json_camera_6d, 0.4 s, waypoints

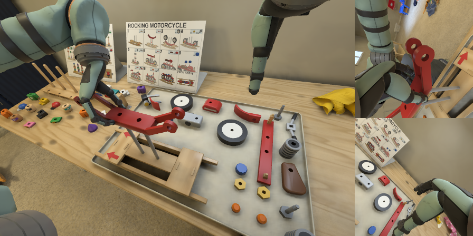R 124 -77 227, 13 67 73, 40 -71 58, 81, tips 13 -10 103, 18 89 104, 3 90 105. L -148 -10 350, 50 68 55, 38 -73 57, 35, tips 14 -15 107, 22 -63 106, 3 -63 105. Base. Head 25 31. Camera 452, -13 -67 -73
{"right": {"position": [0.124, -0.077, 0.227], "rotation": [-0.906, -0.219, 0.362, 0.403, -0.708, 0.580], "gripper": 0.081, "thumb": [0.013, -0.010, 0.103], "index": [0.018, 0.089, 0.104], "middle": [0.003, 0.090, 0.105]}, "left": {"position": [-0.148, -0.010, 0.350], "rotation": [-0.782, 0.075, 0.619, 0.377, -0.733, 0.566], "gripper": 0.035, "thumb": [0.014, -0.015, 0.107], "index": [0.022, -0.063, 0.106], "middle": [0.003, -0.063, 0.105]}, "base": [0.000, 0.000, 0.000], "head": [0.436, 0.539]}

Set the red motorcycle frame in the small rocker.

{"right": {"position": [0.124, -0.077, 0.227], "rotation": [-0.906, -0.219, 0.362, 0.403, -0.708, 0.580], "gripper": 0.081, "thumb": [0.013, -0.010, 0.103], "index": [0.018, 0.089, 0.104], "middle": [0.003, 0.090, 0.105]}, "left": {"position": [-0.147, -0.003, 0.358], "rotation": [-0.782, 0.075, 0.619, 0.378, -0.733, 0.566], "gripper": 0.020, "thumb": [0.015, -0.044, 0.100], "index": [0.020, -0.049, 0.103], "middle": [0.003, -0.050, 0.100]}, "base": [0.000, 0.000, 0.000], "head": [0.436, 0.539]}
